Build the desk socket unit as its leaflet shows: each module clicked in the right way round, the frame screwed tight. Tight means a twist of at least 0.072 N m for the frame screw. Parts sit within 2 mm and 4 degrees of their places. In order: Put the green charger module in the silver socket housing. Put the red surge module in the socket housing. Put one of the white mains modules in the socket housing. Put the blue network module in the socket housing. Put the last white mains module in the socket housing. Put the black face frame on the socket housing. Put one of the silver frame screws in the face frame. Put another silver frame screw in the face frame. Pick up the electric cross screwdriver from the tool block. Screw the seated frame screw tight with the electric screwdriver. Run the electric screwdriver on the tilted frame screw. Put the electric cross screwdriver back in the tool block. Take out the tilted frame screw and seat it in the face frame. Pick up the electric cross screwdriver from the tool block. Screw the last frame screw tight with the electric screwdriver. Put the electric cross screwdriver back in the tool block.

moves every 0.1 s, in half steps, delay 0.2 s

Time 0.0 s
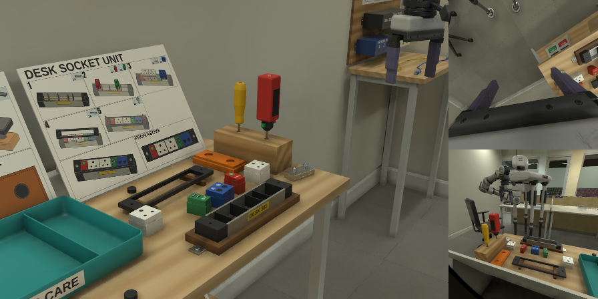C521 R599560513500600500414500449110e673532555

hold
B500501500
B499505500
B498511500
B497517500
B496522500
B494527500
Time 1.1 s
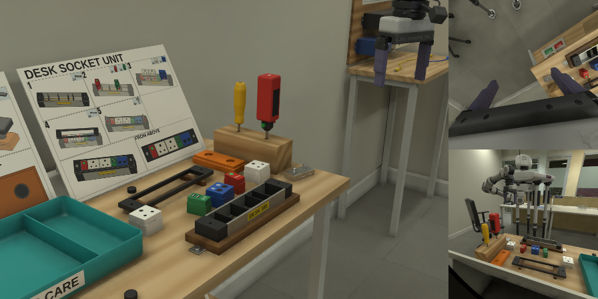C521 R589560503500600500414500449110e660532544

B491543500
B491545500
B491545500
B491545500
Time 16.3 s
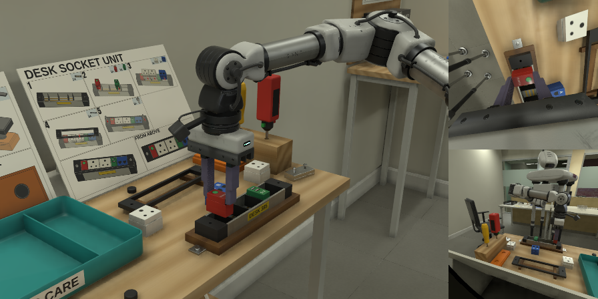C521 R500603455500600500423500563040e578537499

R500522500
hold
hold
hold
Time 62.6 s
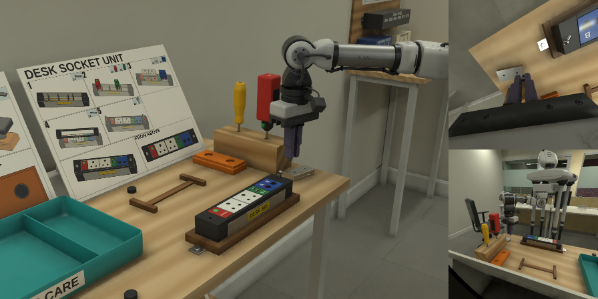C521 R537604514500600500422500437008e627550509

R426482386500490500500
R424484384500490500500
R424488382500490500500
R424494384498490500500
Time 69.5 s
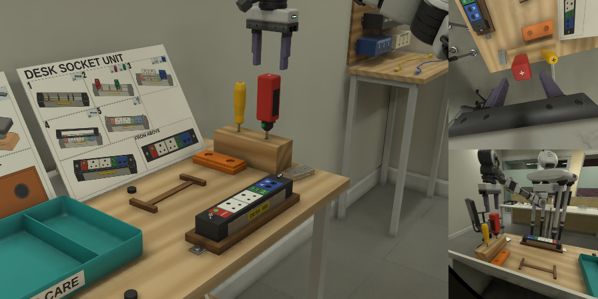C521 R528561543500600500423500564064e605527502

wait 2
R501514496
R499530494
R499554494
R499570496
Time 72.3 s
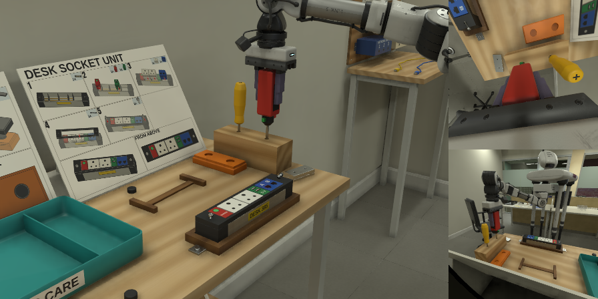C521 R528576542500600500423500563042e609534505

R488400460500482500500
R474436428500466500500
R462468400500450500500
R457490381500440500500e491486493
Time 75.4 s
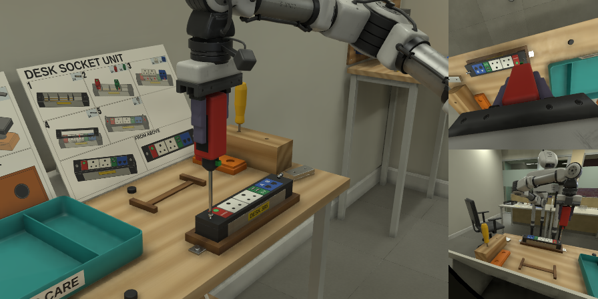C521 R495572450500600500437500422042e572532493

hold
hold
hold
R500516502
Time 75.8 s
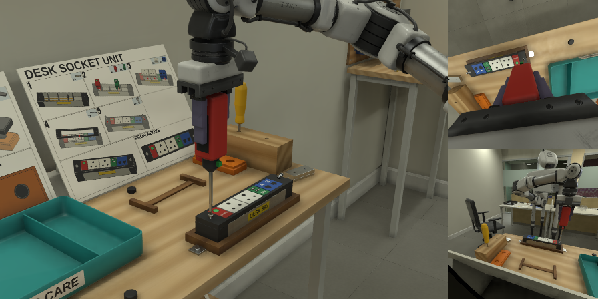C521 R495572450500600500437500422042e572532493

hold
hold
R500516500
hold
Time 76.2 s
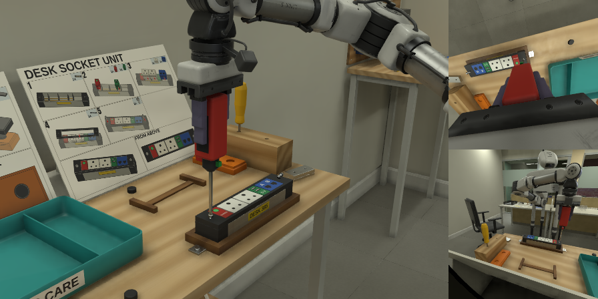C521 R495572450500600500437500422042e572532493

R500516500
hold
R500516502
hold
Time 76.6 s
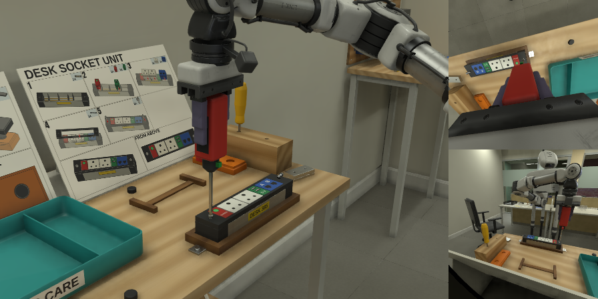C521 R495572450499600501437500422042e572532493

hold
R498516502
hold
R500516500
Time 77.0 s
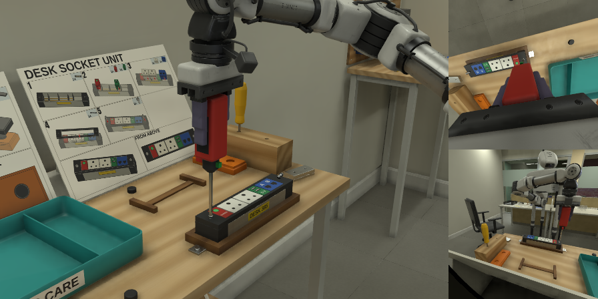C521 R495572450500600500437500422042e572532493

R500516500
hold
hold
hold
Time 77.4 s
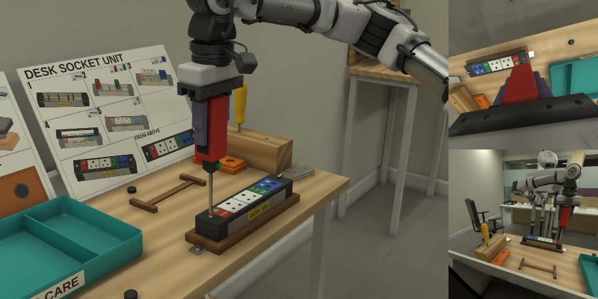C521 R495572450500600500437500422042e572532493

hold
hold
hold
hold
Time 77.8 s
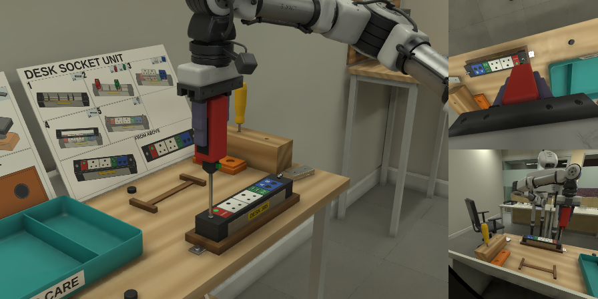C521 R495573450500600500437500422042e572532493

hold
hold
hold
hold
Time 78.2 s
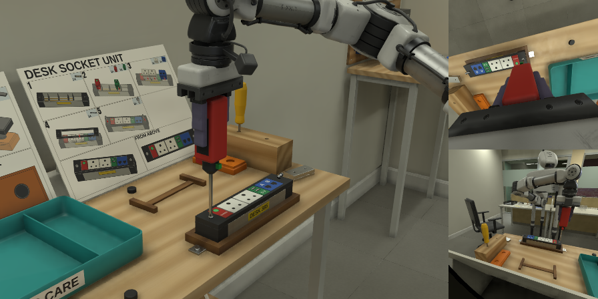C521 R495573450500600500437500422042e572532493

hold
hold
hold
hold
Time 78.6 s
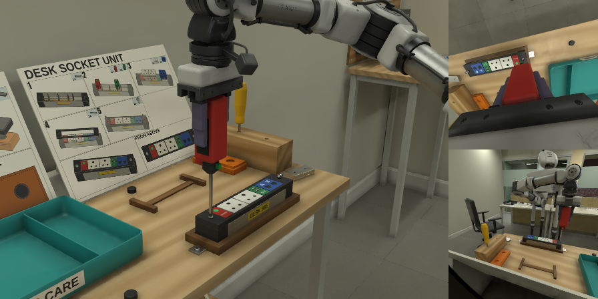C521 R495573450500600500439500421042e572532493

hold
hold
hold
hold
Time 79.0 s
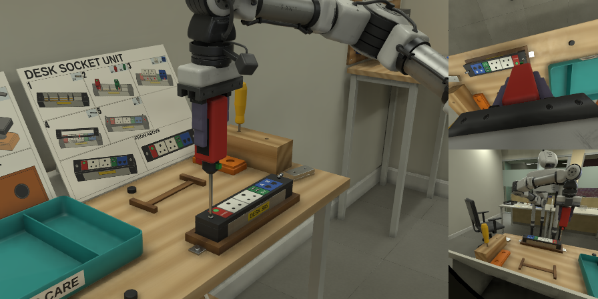C521 R495573450500600500438500421042e572532494

hold
hold
hold
R500508502
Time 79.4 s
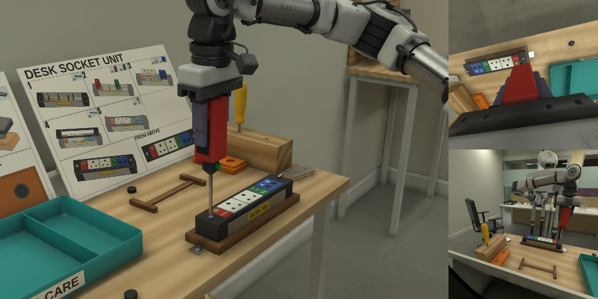C521 R495573450500600501439500421042e572532493

R500502502
R500500502498498500500
R500500500500492500500
R500500500500486500500
R500498500500484500500
hold
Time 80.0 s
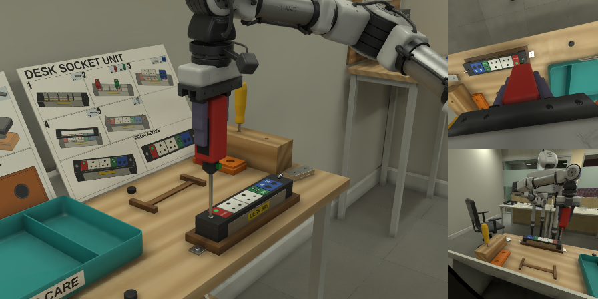C521 R495573450500600500441500419042e572533494

R500494500500496500500
R502484502
R507470507
R523462526500502500500
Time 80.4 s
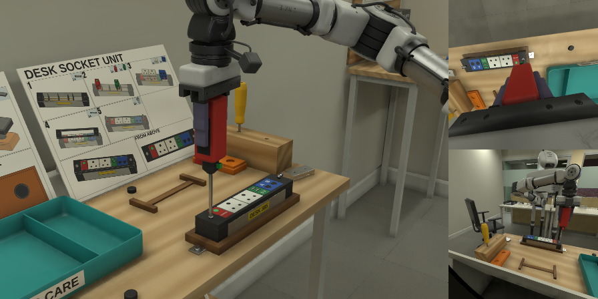C521 R495572450500600500446500416042e572533494

R538462546500504500500
R558474573500506500500
R572488591500508500500e592500538
R578496600500508498500
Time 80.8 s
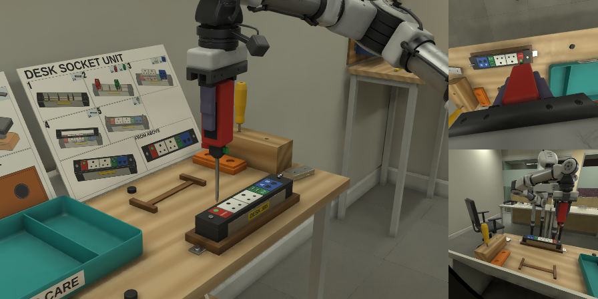C521 R501565457500600500445500416042e581531497

R580498601500508498500
R581498599500508498500
R579500596500508500500
R567504582500506500500e581506512
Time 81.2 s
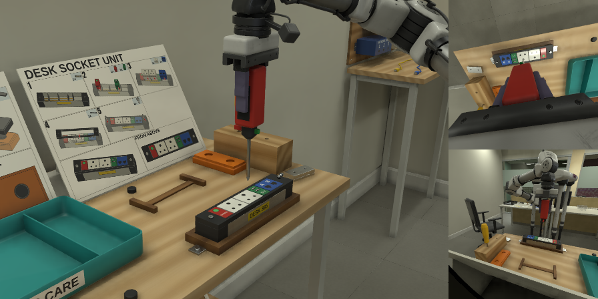C521 R517565477500600500440500420042e601533504

R551510564500504498500e571486500
R529512537e543482494
R514512516e521494497
R503506505
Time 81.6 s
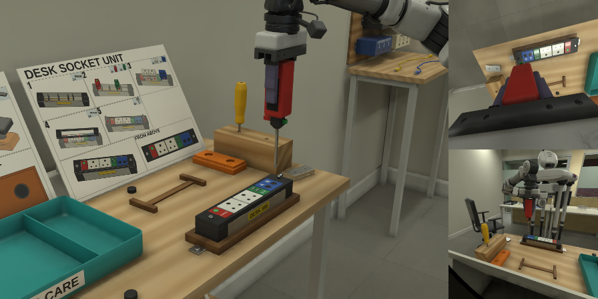C521 R530566492500600500437500422042e615533505

hold
hold
hold
hold
R498504500
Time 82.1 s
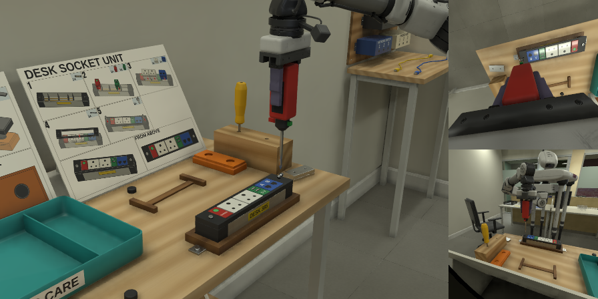C521 R530568493500600500437500422042e616533505

R498512500500502502500
R498520500
R500520502
R500520502
R500516500
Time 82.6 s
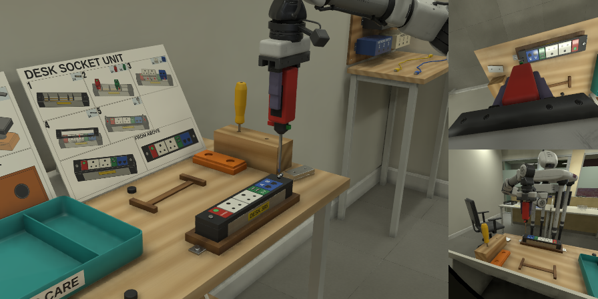C521 R530571493500600500437499423042e617535506

R500512500502500500500
hold
hold
R500502500
